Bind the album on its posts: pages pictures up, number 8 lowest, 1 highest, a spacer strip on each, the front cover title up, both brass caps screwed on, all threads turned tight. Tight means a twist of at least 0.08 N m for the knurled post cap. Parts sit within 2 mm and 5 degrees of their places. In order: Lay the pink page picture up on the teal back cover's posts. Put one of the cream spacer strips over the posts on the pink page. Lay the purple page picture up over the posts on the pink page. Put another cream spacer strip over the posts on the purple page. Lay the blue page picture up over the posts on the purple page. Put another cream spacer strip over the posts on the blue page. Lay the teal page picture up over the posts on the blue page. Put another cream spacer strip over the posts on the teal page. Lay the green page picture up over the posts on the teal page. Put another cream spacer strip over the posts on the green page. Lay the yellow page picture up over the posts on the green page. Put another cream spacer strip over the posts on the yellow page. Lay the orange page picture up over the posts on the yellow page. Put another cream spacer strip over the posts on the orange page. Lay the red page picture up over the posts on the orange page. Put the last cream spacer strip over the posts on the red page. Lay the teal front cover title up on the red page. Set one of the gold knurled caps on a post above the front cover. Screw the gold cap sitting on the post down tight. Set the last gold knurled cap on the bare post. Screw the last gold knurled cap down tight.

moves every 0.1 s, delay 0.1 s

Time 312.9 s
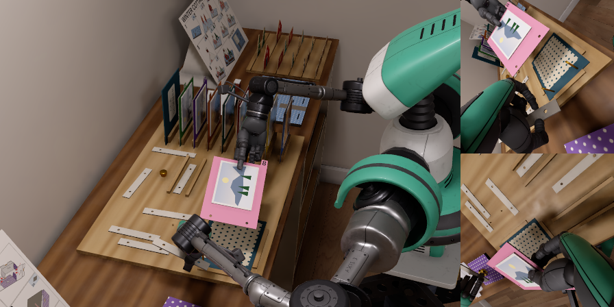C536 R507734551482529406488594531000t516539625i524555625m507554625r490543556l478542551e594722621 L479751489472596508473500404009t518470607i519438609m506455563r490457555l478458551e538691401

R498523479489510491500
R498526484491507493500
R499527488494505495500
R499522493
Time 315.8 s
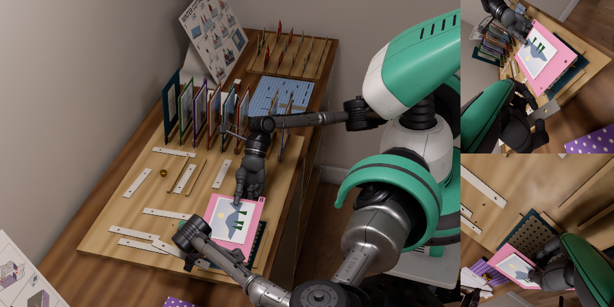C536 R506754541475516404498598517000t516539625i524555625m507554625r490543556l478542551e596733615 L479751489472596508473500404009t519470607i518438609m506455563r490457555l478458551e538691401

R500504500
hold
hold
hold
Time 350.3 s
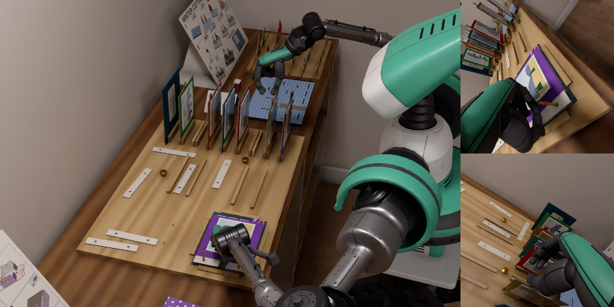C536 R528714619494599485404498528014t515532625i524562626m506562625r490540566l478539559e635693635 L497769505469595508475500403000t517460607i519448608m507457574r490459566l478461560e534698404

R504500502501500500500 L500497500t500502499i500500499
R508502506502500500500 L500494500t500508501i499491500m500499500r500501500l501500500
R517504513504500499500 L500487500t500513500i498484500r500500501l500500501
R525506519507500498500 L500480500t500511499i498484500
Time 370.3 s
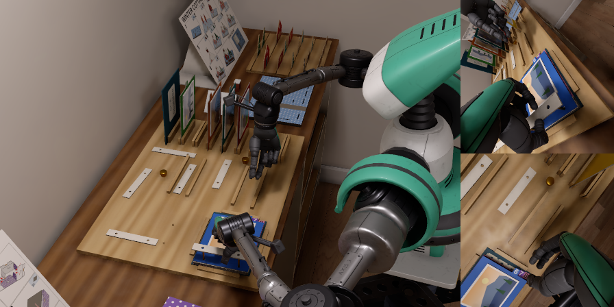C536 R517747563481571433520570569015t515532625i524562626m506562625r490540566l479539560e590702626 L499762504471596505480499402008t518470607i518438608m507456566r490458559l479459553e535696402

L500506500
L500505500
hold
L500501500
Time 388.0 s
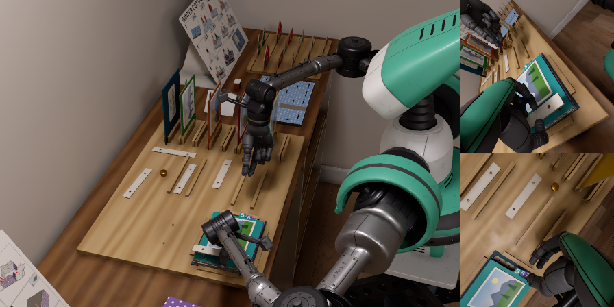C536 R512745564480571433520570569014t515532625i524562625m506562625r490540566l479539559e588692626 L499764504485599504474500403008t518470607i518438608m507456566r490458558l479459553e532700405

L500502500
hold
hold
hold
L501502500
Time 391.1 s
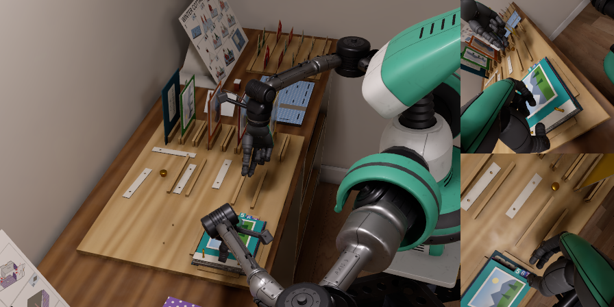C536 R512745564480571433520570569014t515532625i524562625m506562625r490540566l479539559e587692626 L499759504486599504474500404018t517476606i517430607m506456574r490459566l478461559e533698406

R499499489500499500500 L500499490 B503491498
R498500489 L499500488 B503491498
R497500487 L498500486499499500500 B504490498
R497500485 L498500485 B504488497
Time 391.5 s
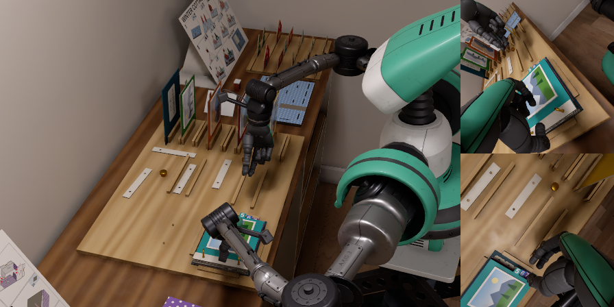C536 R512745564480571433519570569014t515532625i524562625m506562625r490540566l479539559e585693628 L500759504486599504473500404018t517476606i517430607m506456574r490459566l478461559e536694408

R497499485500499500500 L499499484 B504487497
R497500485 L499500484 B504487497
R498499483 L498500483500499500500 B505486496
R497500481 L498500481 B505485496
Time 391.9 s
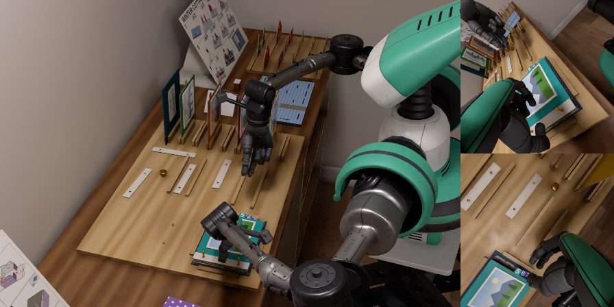C536 R512745564480571433520570569014t515532625i524562625m506562625r490540566l479539559e583693631 L500758504486599504473500404018t517476606i517430607m506456574r490459566l478461559e540689411

R496500481500499500500 L497500480500499500500 B505484496
R496500481 L498500480 B505484497
R497499480e488496489 L498500480e512491495 B506484496
R497499480 L498499480500499500500 B506484496
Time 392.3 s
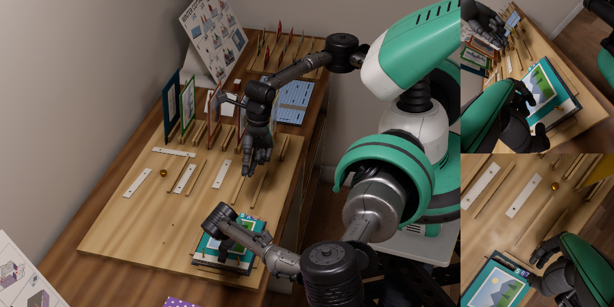C536 R512745564480572433520570569014t515532625i524562625m506562625r490540566l479539559e580693634 L499759503486599504473500404018t517476606i517430607m506456574r490459566l478461559e544683416

R496499480500499500500 L497499479 B506483496
R496500480 L497501478 B506483496
R496500480500499500500 L498500479500499500500 B506483496
R496500480 L498500480 B505483496
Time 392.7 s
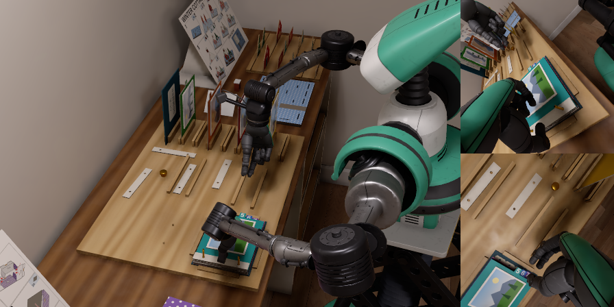C536 R512745564480572433520570569014t515532625i524562625m506562625r490540566l479539559e577692637 L499759503486599504473500404018t517476606i517430607m506456574r490459566l478461559e549679423

R496500479500499501500 L498499479 B505483496
R497499480 L498500479499499500500 B505484496
R497499481500499500500 L498500480 B506485497
R496500482 L498500482 B505485497
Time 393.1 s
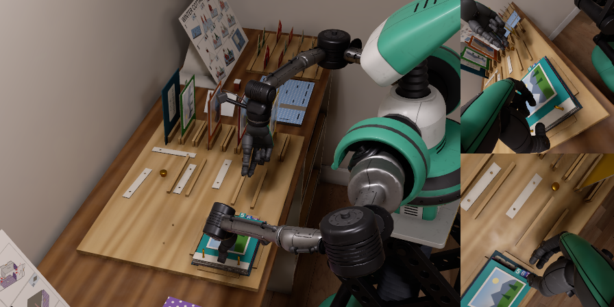C536 R512745564480571433519570569014t515532625i524562625m506562625r490540566l479539559e575693639 L499759503485599504473500404018t517476606i517430607m506456574r490459566l478461559e553675429

R496500482 L497500482 B505485497
R497500483 L498500483500499500500 B504486496
R498499484 L499499484 B505487497
R498500485500499500500 L499499485 B504488497
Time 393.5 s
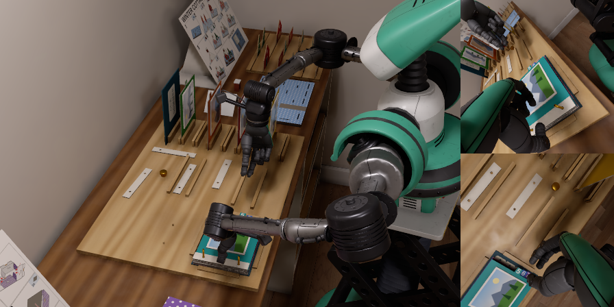C536 R511745564480572433520570569014t515532625i524562625m506562625r490540566l479539559e573693640 L499759503485599504474500404018t517476606i517430607m506456574r490459566l478461559e556673436

R497500486 L498500485 B504489497
R497500488e495497491 L498500487 B503490497
R498499489 L499500489 B503491498
R499499490 L499500490500499499500 B503492499
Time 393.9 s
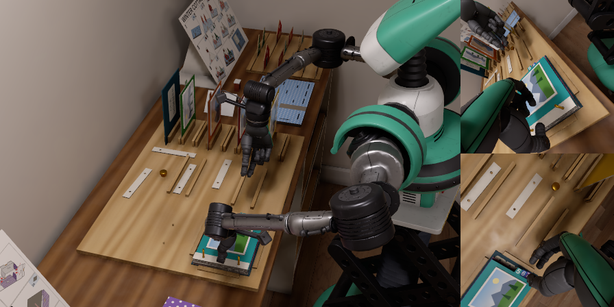C536 R511745564480572433520570569014t515532625i524562625m506562625r490540566l479539559e572693641 L499759503485599504473500404018t517476606i517430607m506456574r490459566l478461559e558672440

R499500492 L500500491 B503493499
R498500493 L499500493 B502494498
R499500495 L499500495 B501496498
R500499496500499500500 L500500496 B501497499
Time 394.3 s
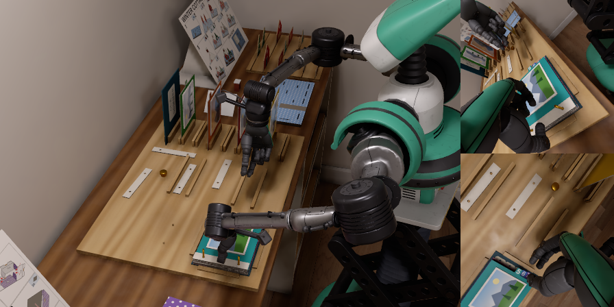C536 R511745564480572433520570569014t515532625i524562625m506562625r490540566l479539559e571692641 L499759503486599504473500404018t517476606i517430607m506456574r490459566l478461559e560672444

hold
hold
R500500500
hold
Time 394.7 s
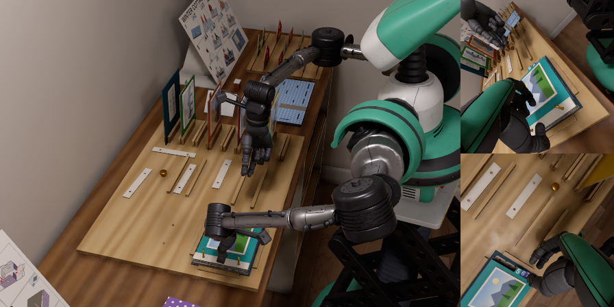C536 R511745564480572433520570569014t515532625i524562625m506562625r490540566l479539559e571692641 L499759503486599504473500404018t517476606i517430607m506456574r490459566l478461559e560672444

L500499500
hold
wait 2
R498497505501498501500 L496500505500497500500
R495494510503495501500 L491499512500494500500
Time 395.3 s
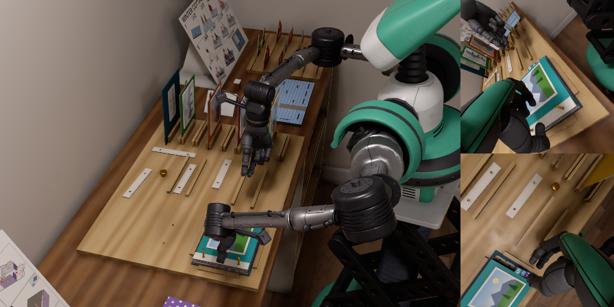C536 R511745564480572433520570569014t515532625i524562625m506562625r490540566l479539559e571692641 L498759503486599504474500404018t517476606i517430607m506456574r490459566l478461559e560672444

R489490519505491503500 L484499523500489500500
R485488526506487504500 L478499531500485501500
R483485532507484504500 L473499537500482501500
R482484533508484504500 L471499540500481501500
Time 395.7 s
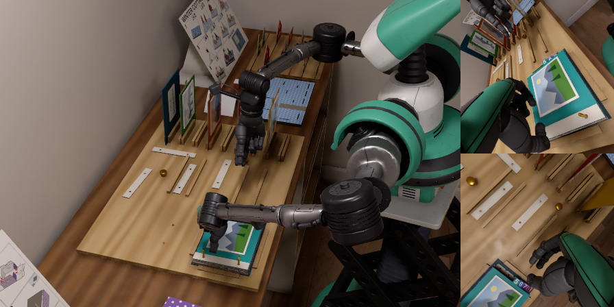C536 R507741572487576436506565576014t515532625i524562625m506562625r490540566l479539559e572690643 L491759513486599501490500400018t517476606i517430607m506456574r490459566l478461559e555674446

R482483533509484505500 L471499540500481501500
R482483533509483506500 L471499540500480501500
R482483533509483505500e505484505 L471498540500480501500
R482483533508483505500 L470498541500480502500
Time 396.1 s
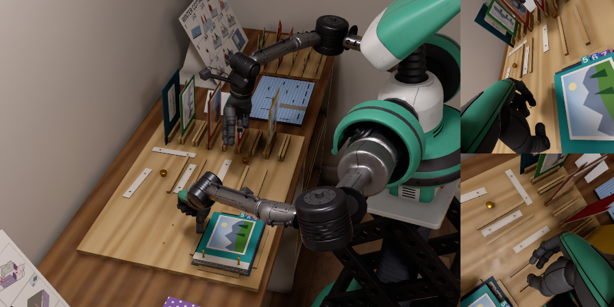C536 R500734587496583444483555582014t515532625i524562625m506562625r490540566l479539559e573685645 L479758529486599497518499402018t517476606i517430607m506456574r490459566l478461559e544682449

R482483533508483505500 L470499541500480502500
R482484533509483505500 L470500541500480502500
R482483533509484505500 L470503540500480501500
R483483533508484506500 L469505540500480501500
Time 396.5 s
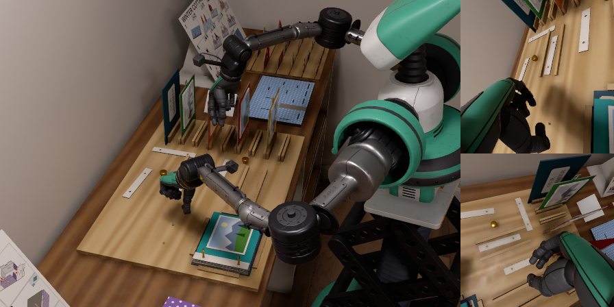C536 R493728601503589454460543581014t515532625i524562625m506562625r490540566l479539559e575680646 L467759546487599493545499411018t517476606i517430607m506456574r490459566l478461559e533699458

R483483533508483506500 L470507540499480502500
R483484533509483505500 L471507540499480502500
R483484532509483505500 L470508540499480502500
R483484532508483505500e503492502 L470508540499481501500e481518554
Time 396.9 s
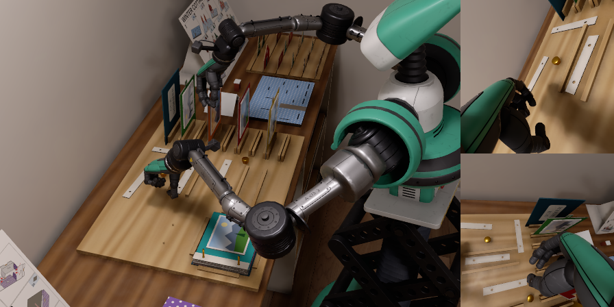C536 R486721615507594466439530573014t515532625i524562625m506562625r490540566l479539559e576678648 L455762562489599489568499427018t517476606i517430607m506456574r490459566l478461559e523715475

R483485533508484505500 L470508540499481501500e483512557
R483487533509484506500 L470507539499480502500e486507559
R483492532509483506500 L471508538499481502500
R483497533509483505500 L474507535499483502500
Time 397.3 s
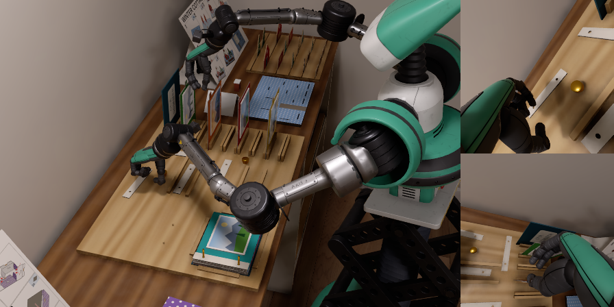C536 R479716629506598480421517559014t515532625i524562625m506562625r490540566l479539559e577675648 L442765578493599486586499448018t517476606i517430607m506456574r490459566l478461559e515721499

R484503533508483505500 L480505527499487502500
R484506532508484505500 L487503517499491502500
R484507531508484505500 L494501507
R486505528508485505500 L498500502500498501500
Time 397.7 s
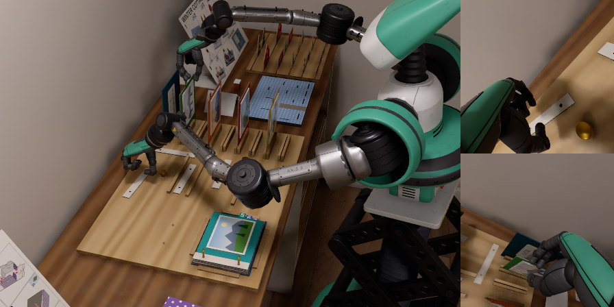C536 R472717644504600492408506540014t515532625i524562625m506562625r490540566l479539559e577678649 L435767588494598484593500463018t517476606i517430607m506456574r490459566l478461559e514720519

R490505521506489504500
R493502514504493503500 L500499500500500500500
R496502507
R499500502501499501500
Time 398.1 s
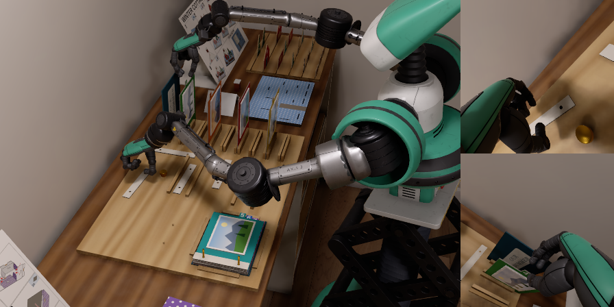C536 R467719652500600500403500526014t515532625i524562625m506562625r490540566l479539559e576681648 L435767588494598484593500464018t517476606i517430607m506456574r490459566l478461559e514720520

hold
hold
hold
hold
R500502500 L500502500
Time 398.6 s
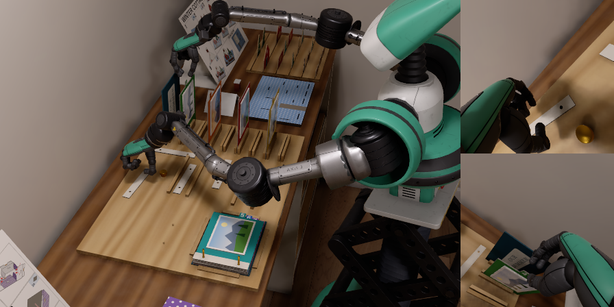C536 R467719652499600500403499526014t515532625i524562625m506562625r490540566l479539559e576681648 L435767588494598484593500464018t517476606i517430607m506456574r490459566l478461559e514719520

R501506501 L501504501
R501512503500501500500 L502508502501501500500
R501516504 L502511502
R501520504500501500500e502505504 L501513501
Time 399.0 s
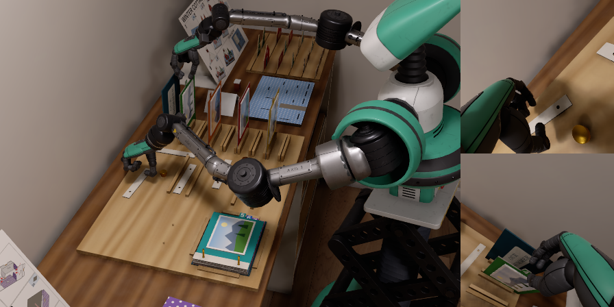C536 R467722653499600501404499526014t515532625i524562625m506562625r490540566l479539559e576682649 L435770589494599485593500463018t517476606i517430607m506456574r490459566l478461559e514720520

R501521502500501500500 L501513501
R500519501 L501510501
R500518500 L501507501
R500514501 L501505501
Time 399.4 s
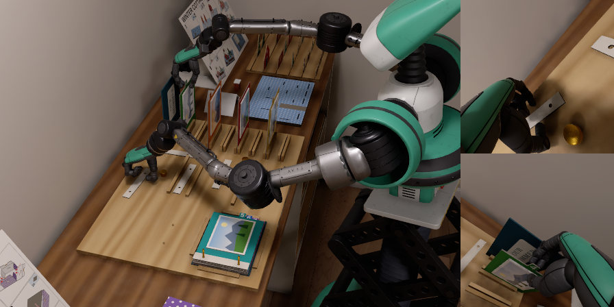C536 R468731654499600501404499527014t515532625i524562625m506562625r490540566l479539559e576685650 L436775589494599485593500463018t517476606i517430607m506456574r490459566l478461559e515722521

R500510500
L500501500
hold
Rm500502501
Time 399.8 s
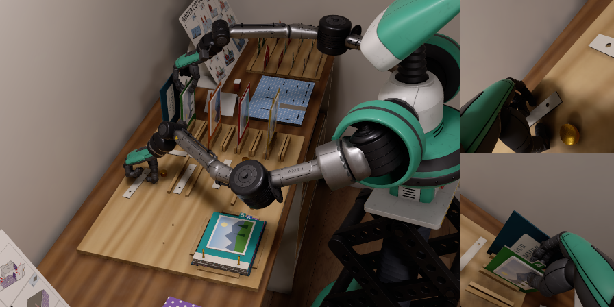C536 R468734654499600501404499527014t515532625i524562625m506560625r490540566l479539559e577687650 L436776589494599485593500463018t517476606i517430607m506456574r490459566l478461559e515722522

Rt500503500i500497500m500499501 Lt500497500i500502500
Rt500506500i500495500m500496500 Lt500495500i500505500
Ri500495500m500495500
R500500500t500506500i500494500m500495500 L500500500i501505500
Rt500505500i500494500m500495500 Li501505501
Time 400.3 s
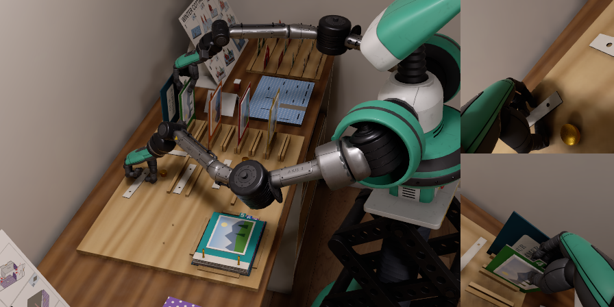C536 R467734654499600501404499527005t515537625i524557626m506557625r490540566l479539559e576687650 L436776589494599485593500463012t517472606i517434607m506457574r490459566l478461559e515722521

Rt500501500m500499500 Lt500498500
Rt501506497i499498498m500498498 Lt500497500i500505500
Rt501512495i498497497m500496497r500500497l500500498 Li500501500
Rt501515494i498495497m499494497l501500497 Lt501499499i500503499
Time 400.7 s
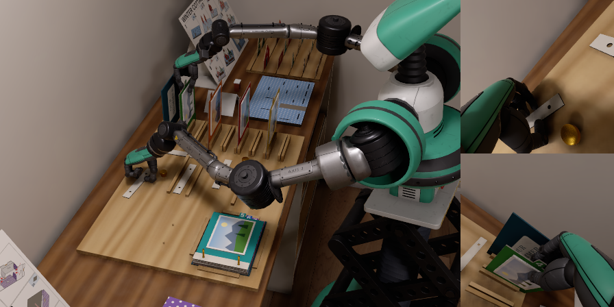C536 R467734654499600501404499527002t515537625i524554626m506555626r490540566l479539559e576687650 L436776589494599485593500463009t517471607i518438608m506457574r490459566l478461559e515722522

Rr500500497 Lt501496497i501505497m500500497r500500497l501500498
Rt501512496r500500497l501501497 Lt501494496i501507496
Rr500500497 Lm500500497r500500497l501500497
Rt502512496r500500497l500500498 Lm500500497r500500497
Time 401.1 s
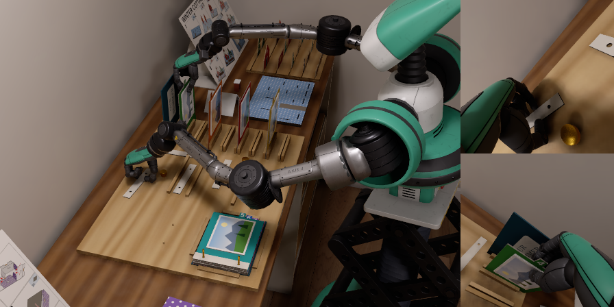C536 R467734654499600501404499527000t515540624i524555625m506555625r490540562l479539556e576687650 L436776589494599485593500463008t517470607i518438608m506456572r490460564l479461558e515722521

Rm500494497r500500497l500500498 Lt500495497m500500497l501500498
Lm500500497r500500497l500500498
Rr499501498l500501498
R500499500 L500499500m500500497r500499497l500500498
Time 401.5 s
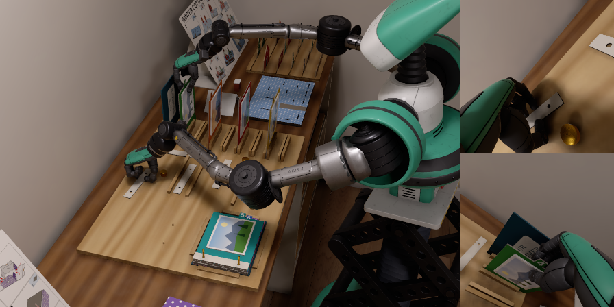C536 R467734654499600501404499527000t515539624i524555625m506555625r491540558l479540553e576687650 L436776589494599485593500463008t517470607i518437608m506456568r490460560l479460555e515722521

R500497500 L500498500
R500492500r500501499l500501499 L500494499500501500500m500500497r500499498l500499498
R500487499 L501491497500502500500
R499482495499500501500 L505488489500504500500
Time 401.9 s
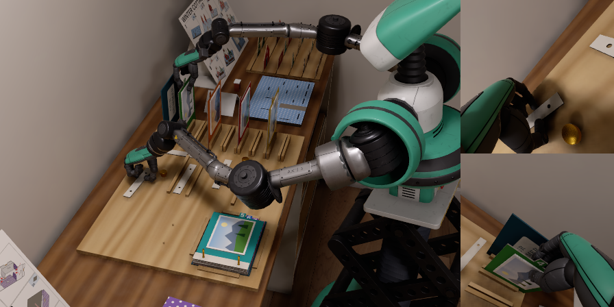C536 R467732654499600501404499527000t515539624i524555625m506555625r490541557l478541552e576687650 L436774589494599485593500462008t517470607i518437608m506456564r490459557l479460552e515722521

R498480488497500501500r500501499 L510488480500508500500m500499499r500499499l500499499
R495482476493500502500 L515487468500513501500
R491484464489500503500 L519486460500517502500r499499499l500499499e504496439
R489487455487500503500 L521486455499518502500r499499499
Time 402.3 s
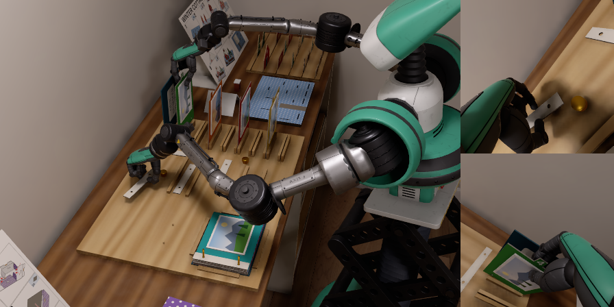C536 R466725647497600494404499527000t515539624i524555625m506555625r490542556l478541551e576684648 L440769580490598485587501450009t518470607i518437608m506455563r490458556l478459551e515723508

R489488451485500504500 L521486454499519501500
R491490452485501503500 L521486455499519501500
R494490455485503502500e494499491 L521485455499519501500
R501490460486505498500e496496493 L521485455499519501500
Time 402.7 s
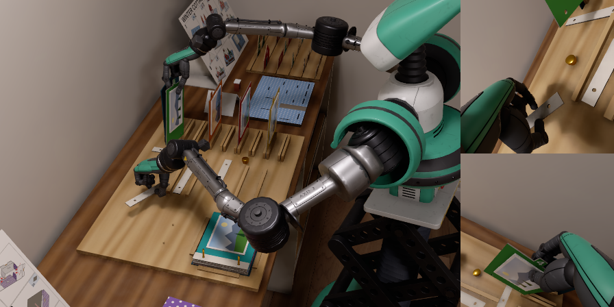C536 R461720627492596473404500528000t515539624i524555625m506555625r490542556l478541551e573685643 L448763561483598488570503429009t518470607i518437608m506455563r490457556l478458551e520718482

R509492465487507495500e500496499 L521486454499519501500
R515495470487509492500e502497503 L521486454500519501500
R518499473487511490500 L521488454500519501500
R519503474487511489500 L521491454499519501500
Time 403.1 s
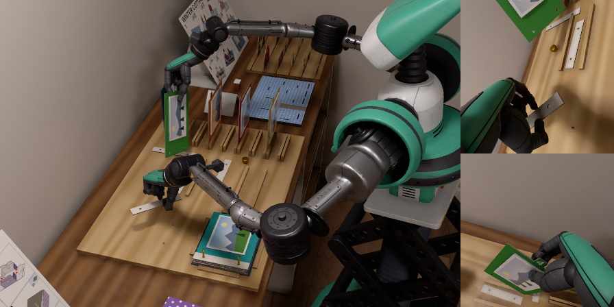C536 R465718612495590456409514538000t515539624i524555625m506555625r490542556l478541551e572683642 L457758543478597492549504413009t518470607i518437608m506455563r490457556l478458551e529704462

R518505474488510489500 L520492454499519501500
R518508474488510489500 L520493453499519501500
R518508474488511489500 L519493453499519501500
R518509474487511489500 L519494453499519501500
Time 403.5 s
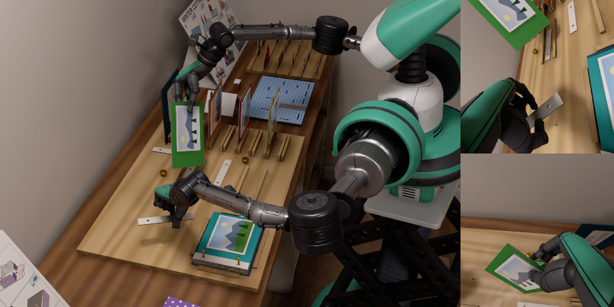C536 R472720600500581442419534547000t515539624i524555625m506554625r490542556l478541551e573685644 L465755524474596497523503403009t518470607i518437608m506455563r490457556l478458551e541686451

R517508473487510489500e501505502 L519494454500519501500
R518509473487510489500e500505502 L520495454500519502500
R518508473488510490500 L520495454499518502500
R518509474488511490500 L519495455499518501500
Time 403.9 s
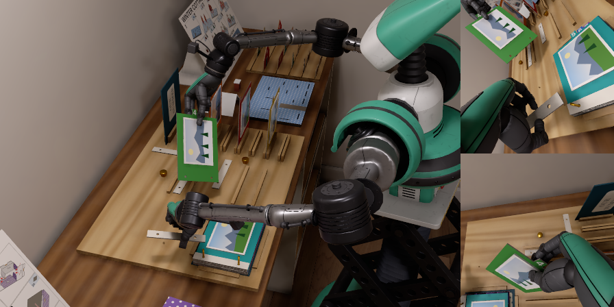C536 R480723588502569428433555551000t515539624i524555625m506554625r490542556l478541551e573687645 L474753506471596504496503400009t518470607i518437608m506455563r490457556l478458551e551676447

R518508474488511489500t500512496r500501500 L517495459499517501500
R518509473487510489500 L512496469499513501500
R518509473487510489500 L508498480499508500500
R519509473488510489500 L504499490
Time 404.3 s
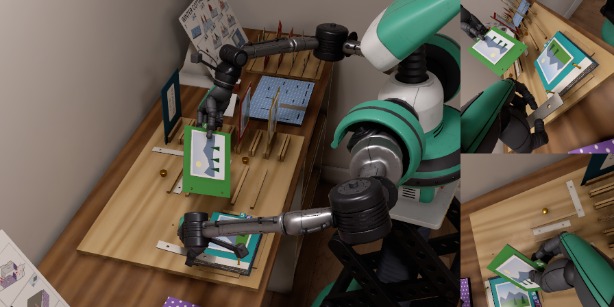C536 R487726577499555416451572548001t515539624i524555625m506554625r490543556l478541551e574691647 L480751492470595509476501403009t518470607i518437608m506455563r490457556l478458551e558673445

R519509473488510489500e503509503 Lt498497498i501506498
R519509473487510490500 Lt499499499i501504499r500500501
R519509473487511490500 Lt499499498m500500501l501501501
R519509473488511489500 Lm500500502r500501502l501501502
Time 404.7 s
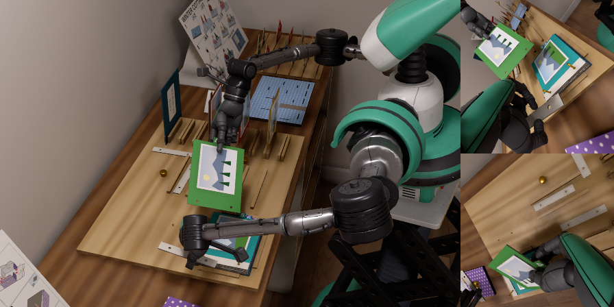C536 R494730565492540409469586540001t514539624i523555625m506554625r490543556l478541551e575696648 L480751490471595509474501403009t517470607i518438608m506455563r490457556l478458551e559673445

R519509473488510489500
R519512472488510489500
R519515472487510490500
R518519473488510490500
